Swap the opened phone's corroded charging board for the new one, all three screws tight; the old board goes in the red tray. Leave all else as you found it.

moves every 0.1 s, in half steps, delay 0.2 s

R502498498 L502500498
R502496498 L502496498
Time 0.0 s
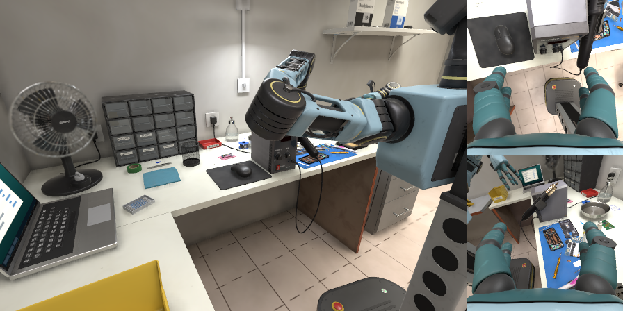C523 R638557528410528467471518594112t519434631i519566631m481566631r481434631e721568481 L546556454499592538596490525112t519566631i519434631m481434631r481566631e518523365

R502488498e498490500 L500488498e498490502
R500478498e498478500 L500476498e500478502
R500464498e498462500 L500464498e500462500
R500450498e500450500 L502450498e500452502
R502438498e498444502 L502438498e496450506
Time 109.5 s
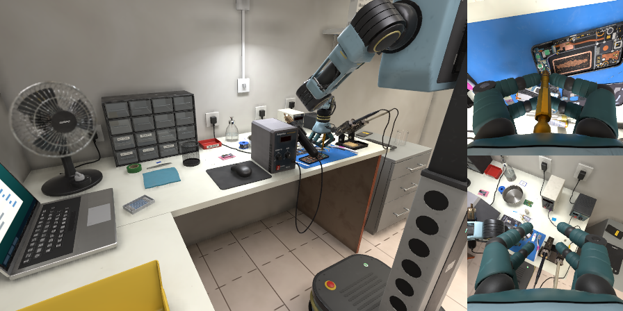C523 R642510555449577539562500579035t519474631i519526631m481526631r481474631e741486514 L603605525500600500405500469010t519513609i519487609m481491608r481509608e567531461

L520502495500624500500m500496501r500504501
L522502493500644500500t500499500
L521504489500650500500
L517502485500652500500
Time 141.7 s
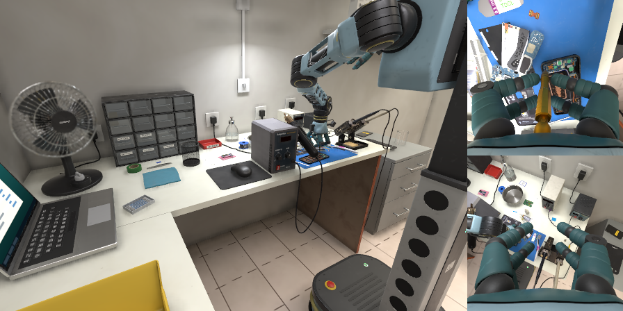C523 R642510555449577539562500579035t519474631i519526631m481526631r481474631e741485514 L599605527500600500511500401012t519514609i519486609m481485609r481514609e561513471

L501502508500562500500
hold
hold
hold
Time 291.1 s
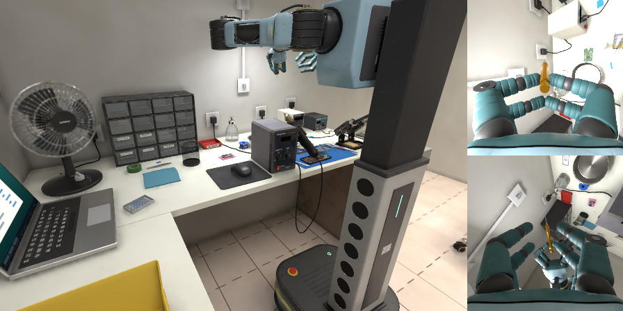C523 R584511569422556528505551414035t519474631i519526631m481526631r481474631e700493535 L549515561502571571529567432006t519510609i519488609m481494607r481506607e490482472

R551492511451606493500e447502544
R553494511452606503500
R553496511453604511500
R553498511453604519500
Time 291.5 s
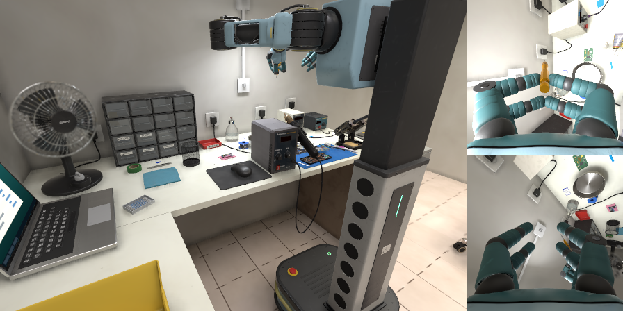C523 R593510572449571549458530414035t519474631i519526631m481526631r481474631e693493541 L549515562502571571529567432006t519510609i519488609m481494607r481506607e490482472

R551498509457598521500
R536498506469572516500
R520498503483542509500
hold
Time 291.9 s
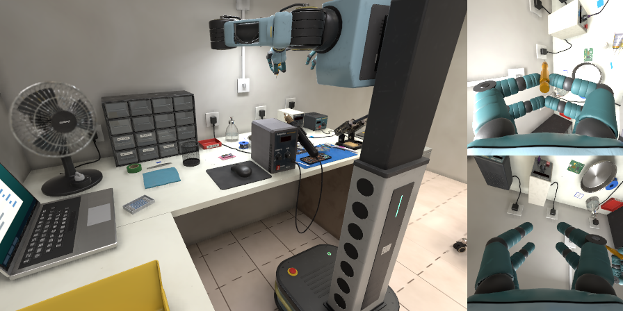C523 R601510574470580552417505444035t519474631i519526631m481526631r481474631e689493544 L549515561502571571529567432006t519510609i519488609m481494607r481506607e490482472

hold
R502498496500502500500
hold
hold
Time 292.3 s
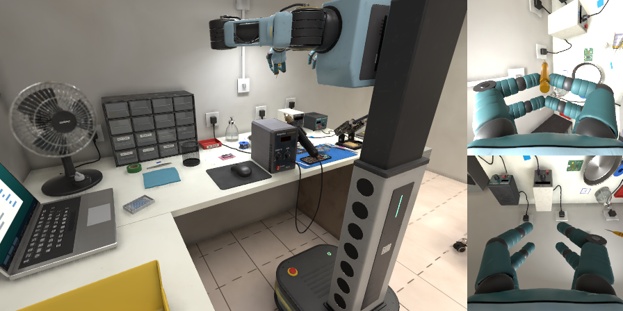C523 R603510574474582551411500455035t519474631i519526631m481526631r481474631e688493544 L549515562502571571529567432006t519510609i519488609m481494607r481506607e490482472

B497498500
B489492500
B477484501
B465476501
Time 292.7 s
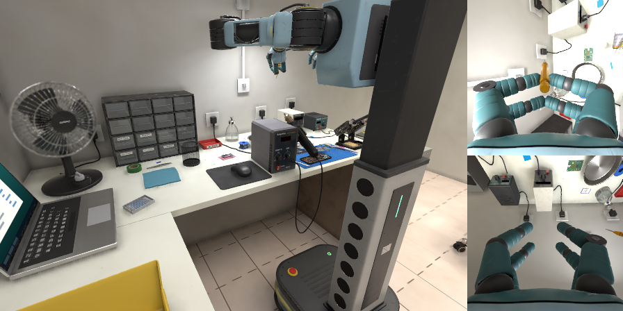C523 R603510574474582551411500455035t519474631i519526631m481526631r481474631e688493544 L549515561502571571529567432006t519510609i519488609m481494607r481506607e491482472

R514496493 B456470501
B451465501
B449464502
B451466502
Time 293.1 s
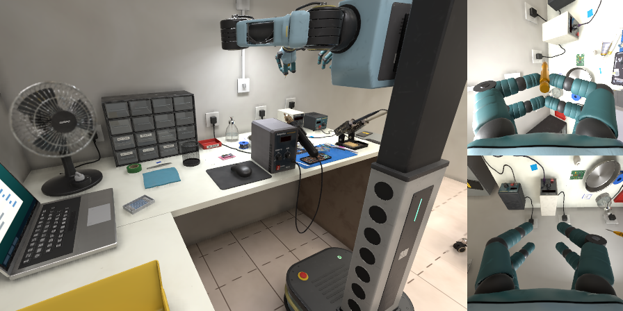C523 R616510567474582551411500455035t519474631i519526631m481526631r481474631e702493536 L562515554502571571530567432006t519510609i519488609m481494607r481506607e504482464

B456470502
B465475501
B475483501
B488492500
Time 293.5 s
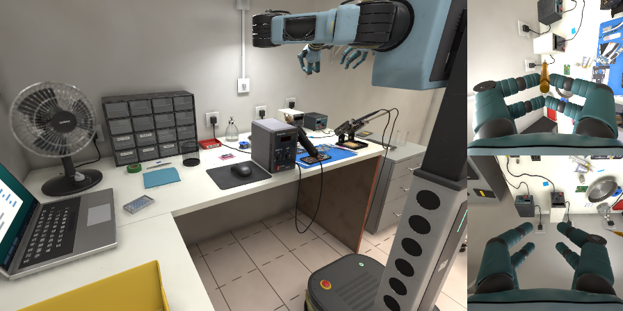C523 R640510554474582551411500454035t519474631i519526631m481526631r481474631e726493524 L586515541501571571530567432006t519510609i519488609m481494607r481506607e529482450

hold
hold
hold
hold
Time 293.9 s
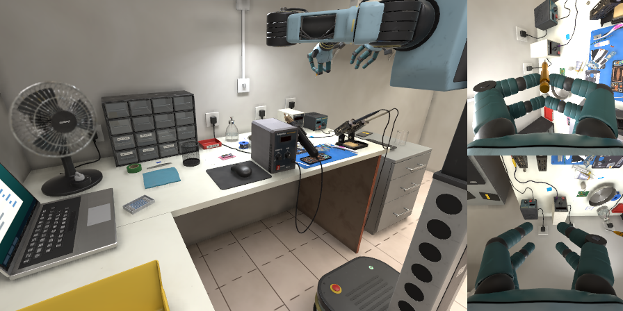C523 R645510551474582551411500454035t519474631i519526631m481526631r481474631e729493522 L591515538501571571530567432006t519510609i519488609m481494607r481506607e533482448

hold
hold
hold
hold
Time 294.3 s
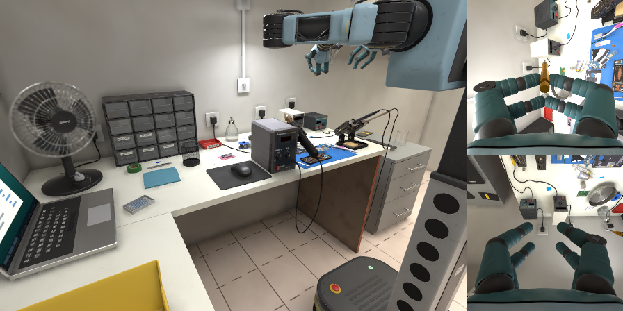C523 R645510552474582551411500454035t519474631i519526631m481526631r481474631e730493522 L591515538501571571530567432006t519510609i519488609m481494607r481506607e533482448

hold
hold
hold
L513532479486508503500
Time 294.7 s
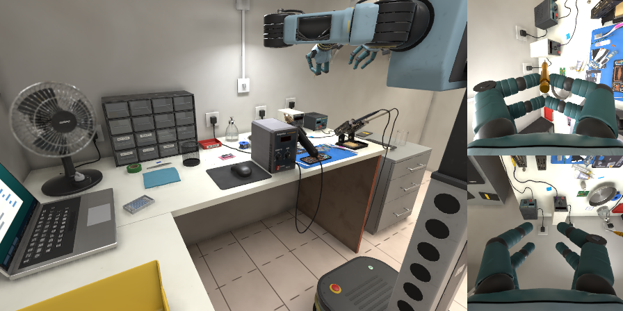C523 R644510552474582551411500454035t519474631i519526631m481526631r481474631e730493522 L590515538501571571530567432006t519510609i519488609m481494607r481506607e533482448

L522568463472514506500
L531598448460520509500
L534608442457524511500
L536610440455524511500
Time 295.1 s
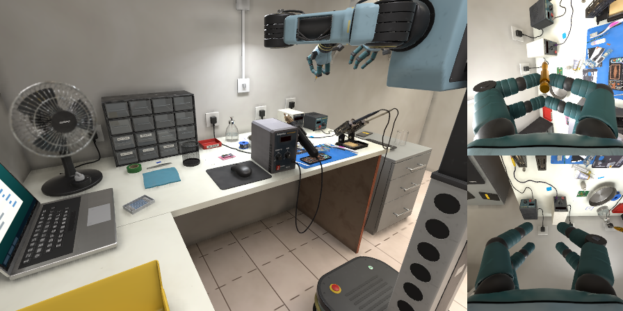C523 R644510552474582551411500454035t519474631i519526631m481526631r481474631e730493522 L592521535503576565526562426006t519510609i519489609m481494607r481506607e533483450

L536612438455526511500
L536612440454524509500
L536612440454524509500
L536612440453524511500
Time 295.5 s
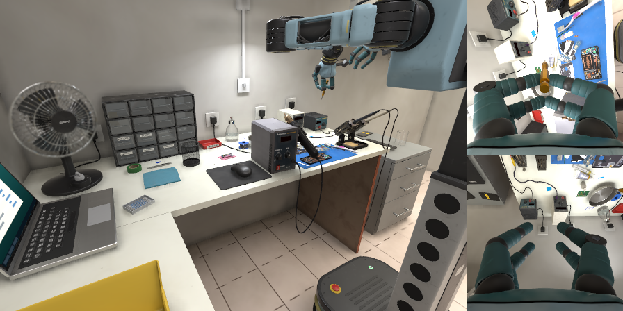C523 R644510552474582551411500454035t519474631i519526631m481526631r481474631e730493522 L597537527505588547513546412006t519510609i519489609m481494607r481506607e536486452

L536612440455524511500
L534610442457524511500
L533610448460520509500
L525608456468516506500
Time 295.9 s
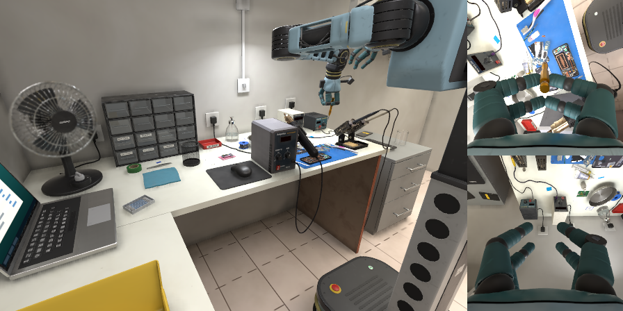C523 R644510552474582551411500454035t519474631i519526631m481526631r481474631e730493522 L604558516503598520497520402006t519510609i519489609m481494607r481506607e543493459

L520606469476512506500
L513604479
L507600488494504500500
L501598492
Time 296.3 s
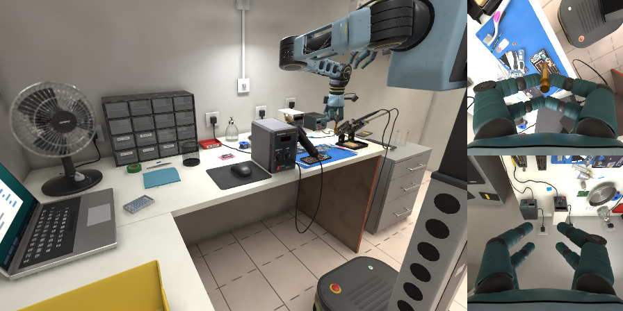C523 R645510552474582551411500454035t519474631i519526631m481526631r481474631e730493522 L607573510501600503489503401006t519510609i519489609m481494607r481506607e548499462

L500592496
L498566496
hold
hold
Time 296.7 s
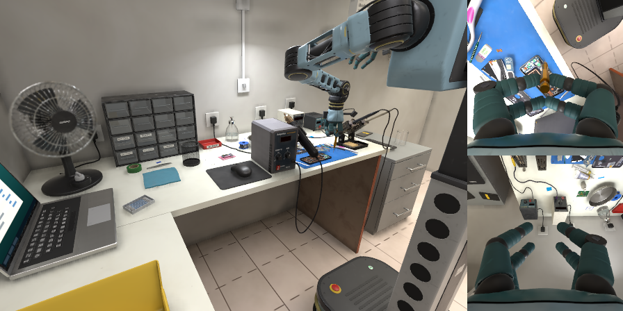C523 R644510552474582551411500454035t519474631i519526631m481526631r481474631e730493522 L608591508500600500487500401006t519510609i519489609m481494607r481506607e554508463

L498502498
hold
hold
hold
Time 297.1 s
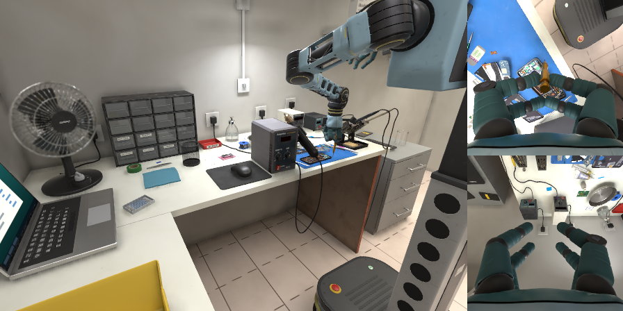C523 R645510552474582551411500454035t519474631i519526631m481526631r481474631e730493522 L608594508500600500487500401006t519510609i519489609m481494607r481506607e554509463

L500506498
L500514498i500505497m500503499r500497499
L500520498t500497498m500502499r500498499
L500522498
L500522498i500504498
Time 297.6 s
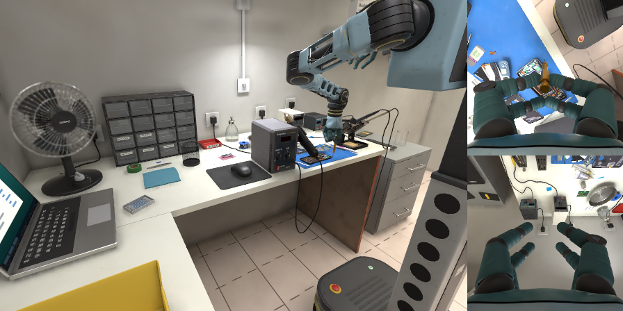C523 R645510552474582551411500454035t519474631i519526631m481526631r481474631e730493522 L608596509500600500487500401006t519510609i519488609m481494607r481506607e554510463

L500522496m500502499r500498499
L500528496t500498499
L500526498t500499500m500501499r500499499
L500524498t500499500m500502499r500498499
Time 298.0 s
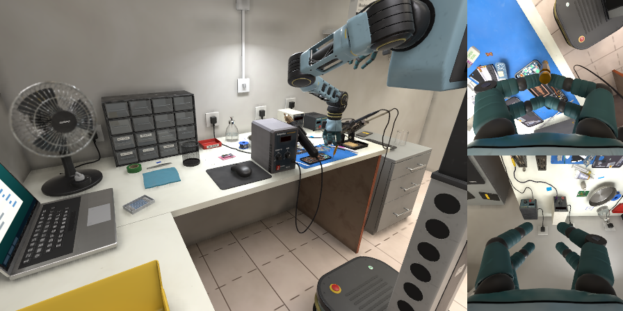C523 R645510552474582551411500454035t519474631i519526631m481526631r481474631e730493522 L608599508500600500487500401001t519508607i519491607m481494608r481506608e556512463

L500520498t500497502i500503502m500502501r500498501
L500514498i500503502
Lt500497502i500503502
Lt500499500i500501499m500503499r500497499
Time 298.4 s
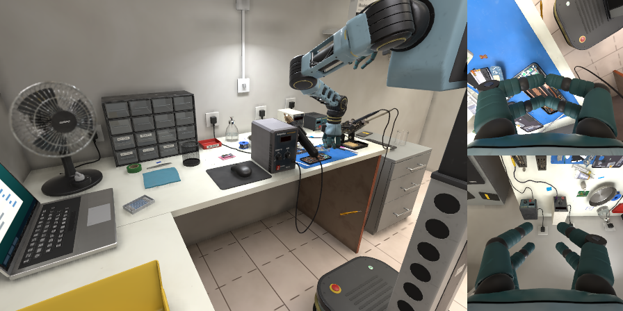C523 R644510552474582551411500454035t519474631i519526631m481526631r481474631e730493522 L608603508500600500487500401000t519507608i519493608m481494609r481507609e557513463

Lt500498498i500504497m500505497r500495497
Lt500498498i500503498m500504498r500496498
Li500503498
hold
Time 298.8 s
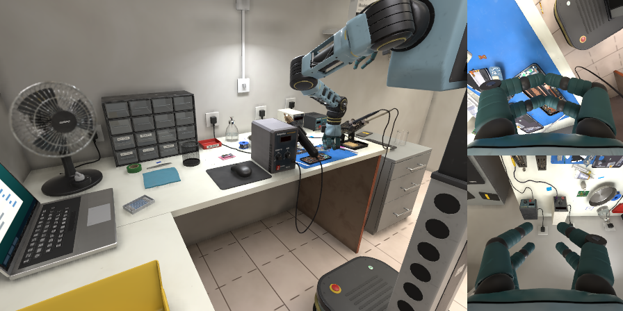C523 R644510552474582551411500454035t519474631i519526631m481526631r481474631e730493522 L608603509500600500487500401000t519506609i519493609m481494610r481506610e557514462

hold
Lt500499499
Li500502498m500503497r500497497
L500490498t500500499m500502497r500498497
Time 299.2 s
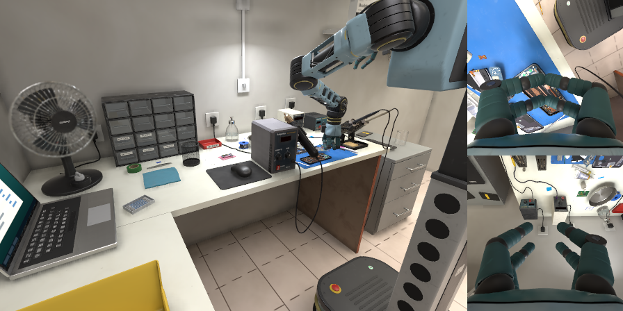C523 R644510552474582551411500454035t519474631i519526631m481526631r481474631e730493522 L608603509500600500487500401000t519506609i519493609m481494610r481506610e557514462

L500464498t500505500i500496500m500496499r500504499
L499438492502502500500t500511500i500488500m500487500r500513500
L503420478504508504500t500514500i500484500m500483500r500517500
L507420455509518507500t500512500i500487500m500486500r500514500
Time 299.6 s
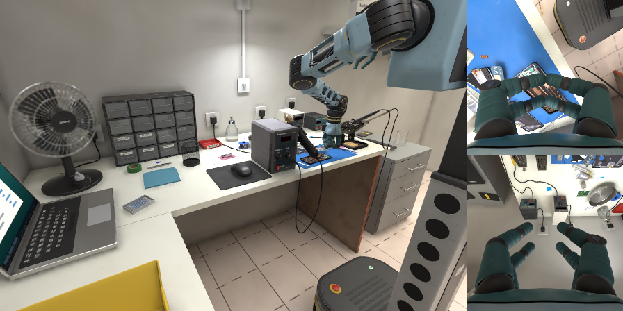C523 R645510552474582551411500454035t519474631i519526631m481526631r481474631e730493522 L608599509500600501487501401004t519511609i519490609m481490609r481510609e556511463

L513430427513532513500m500492500r500508500
L518442405519542515500i500497500m500497500r500503500
L519450389521548519500
L519458393521546517500
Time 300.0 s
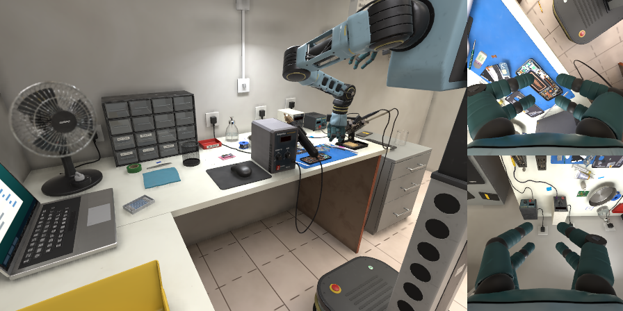C523 R644510552474582551411500454035t519474631i519526631m481526631r481474631e730493522 L610589502497600506476505403028t519522609i519478609m481477609r481523609e551506462

L513472423513532513500m500501500r500499500
hold
hold
hold
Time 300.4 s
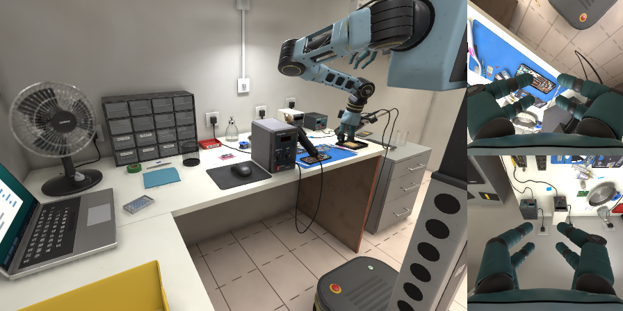C523 R644510552474582551411500454035t519474631i519526631m481526631r481474631e730493522 L612582487491598519454512412029t519522609i519478609m481478609r481522609e547501461

L500500496
hold
L517502491499502488500
L541504485496504472500
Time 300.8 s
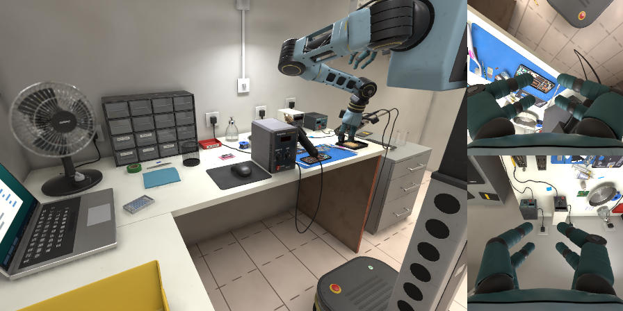C523 R644510552474582551411500454035t519474631i519526631m481526631r481474631e730493522 L612582487490598518453512412029t519522609i519478609m481478609r481522609e548501461

L561508480493504458500
L571508477491506450500
L575510475489506447500
L577510477489506447500
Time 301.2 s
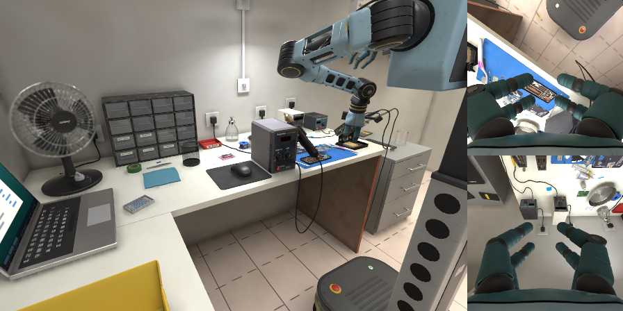C523 R644510552474582551411500454035t519474631i519526631m481526631r481474631e730493522 L620583484508599515454517413029t519522609i519478609m481478609r481522609e546504459

L561508482491504456500
L537504488496502472500
hold
hold
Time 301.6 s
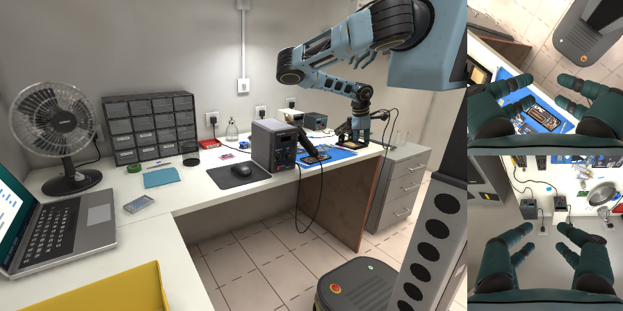C523 R644510552474582551411500454035t519474631i519526631m481526631r481474631e730493522 L631585481531594509457523413029t519522609i519478609m481478609r481522609e544508455

hold
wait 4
L500502496
hold
hold
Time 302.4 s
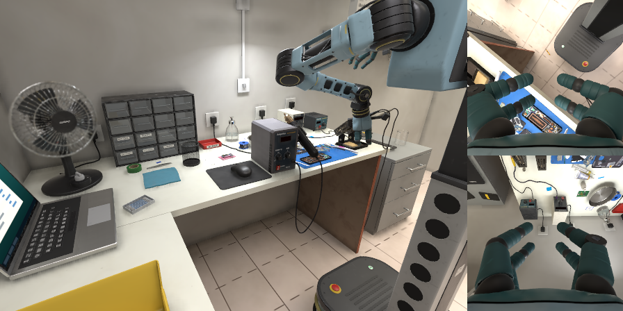C523 R644510552474582551411500454035t519474631i519526631m481526631r481474631e730493522 L632585481534594510457524413029t519522609i519478609m481478609r481522609e544509455

hold
hold
B495499500
B484495500
B470491499
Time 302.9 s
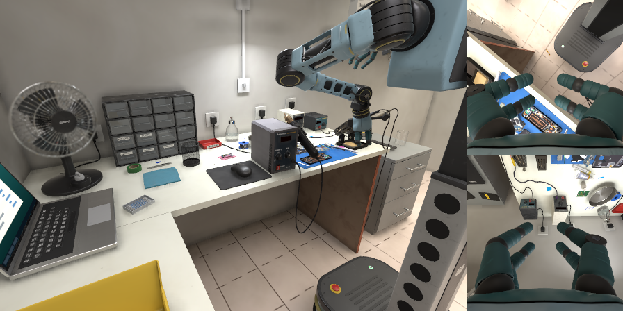C523 R644510552474582551411500454035t519474631i519526631m481526631r481474631e730493522 L632585481534594510457524413029t519522609i519478609m481478609r481522609e544509454

L505496492 B457487499
B447485499
B441482499
B440482498
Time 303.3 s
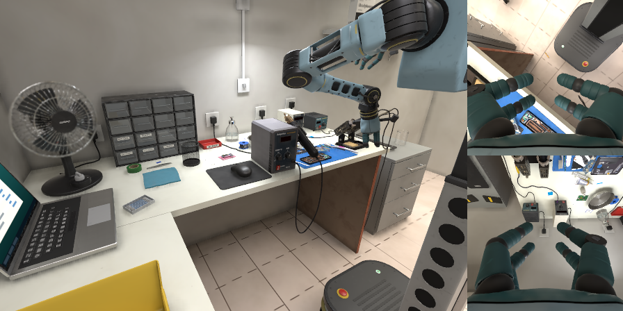C523 R652510544474582551411500455035t519474631i519526631m481526631r481474631e738493514 L639585473534594509457524413029t519522609i519478609m481478609r481522609e552509447

B442483498
B449485499
B459488499
B472491499
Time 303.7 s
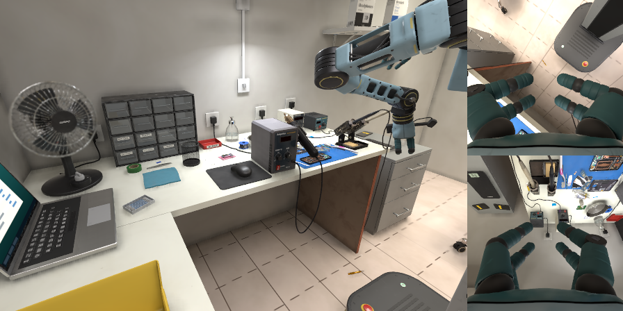C523 R673510523474582551411500455035t519474631i519526631m481526631r481474631e759493491 L660585452533594509456524413029t519522609i519478609m481478609r481522609e573509425

B486496500
hold
hold
hold
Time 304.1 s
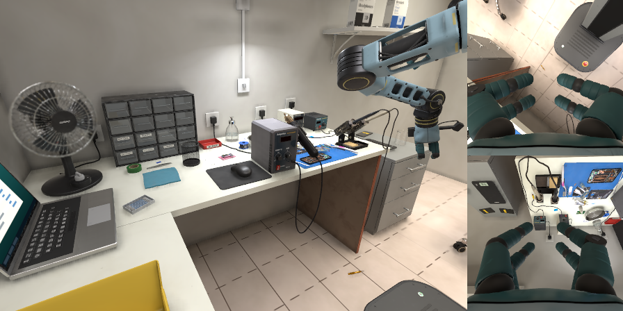C523 R681510515474582551411500455035t519474631i519526631m481526631r481474631e764493486 L667585444533594510456525413029t519522609i519478609m481478609r481522609e578509419

hold
hold
hold
hold
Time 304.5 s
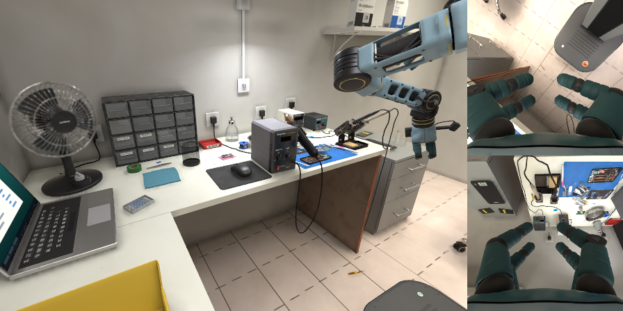C523 R679510516474582551411500455035t519474631i519526631m481526631r481474631e764493486 L666585446534594509457524413029t519522609i519478609m481478609r481522609e578509419

hold
hold
hold
hold
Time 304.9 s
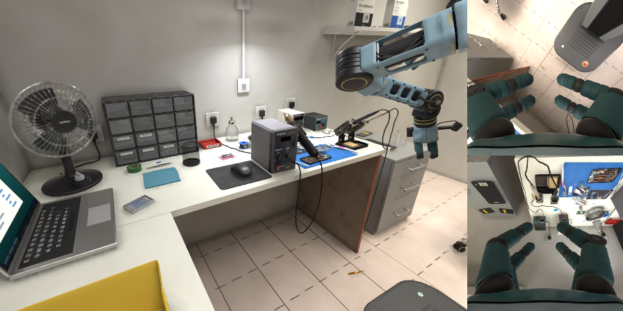C523 R680510516474582551411500455035t519474631i519526631m481526631r481474631e765493486 L666585445534594509456524413029t519522609i519478609m481478609r481522609e578509419

hold
hold
R501528484491480493500t500506500i500495500m500495500r500505500 L458482501504492502500
R504558472483458485500 L418466505506484506500
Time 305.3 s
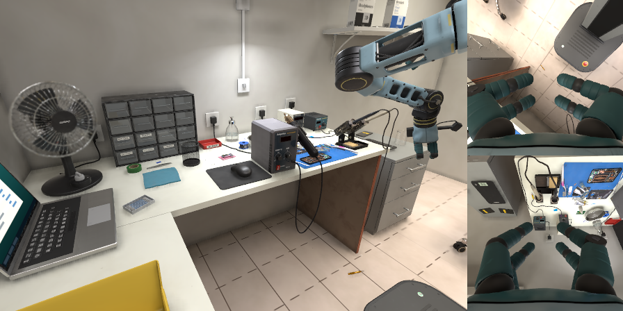C523 R680510516474582551411500455035t519474631i519526631m481526631r481474631e765493485 L666585445534594509456524413029t519522609i519478609m481478609r481522609e578509419

R505582460477440479500t500506500i500495500m500495500r500505500 L384452508510476507500
R505590456472434476500t500506500i500495500m500495500r500505500 L374448506511474509500
R505594454474432474500i500495500m500495500r500505500 L370446506513474509500
R505596454476432471500t500501500i500499500m500499500r500501500 L368446509511474509500
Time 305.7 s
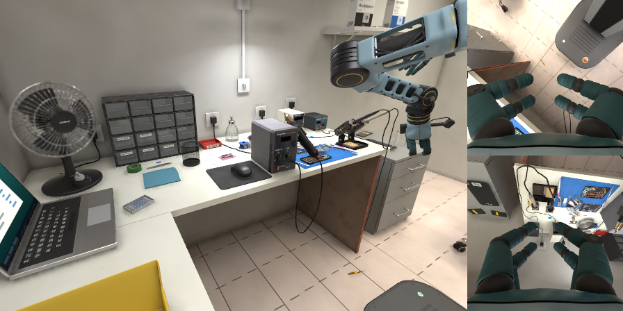C523 R680517513472587541420502441026t519480631i519521631m481522631r481479631e768494483 L657581446531594514462526411029t519522609i519478609m481478609r481522609e572505414

R505596454478432469500t500505498i500494498m500494498r500506498 L368446511511474509500
R505596454480432467500t500501500i500498500m500498500r500502500 L368446511511474509500
R505596454484432465500 L370446510513474509500
R505596452488432465500t500498501 L370446508513472509500
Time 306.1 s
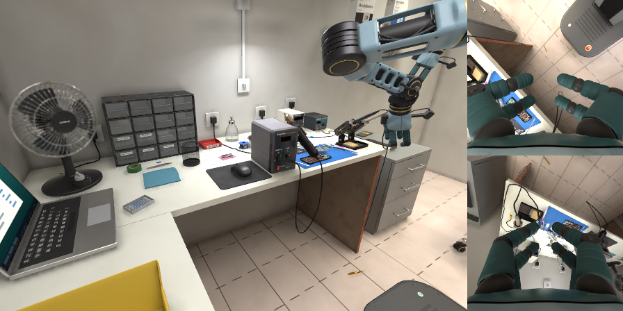C523 R681533505474595518447502415018t519484631i519518631m481518631r481482631e768497482 L636572448524594524473530409029t519522609i519478609m481478609r481522609e560496398

R505596452492434464500t500499500 L370446508511472509500
R505596452496434464500 L368446509511472509500
R503596452498432462500 L368446511511474511500
R503590454500436464500 L376448510511474509500
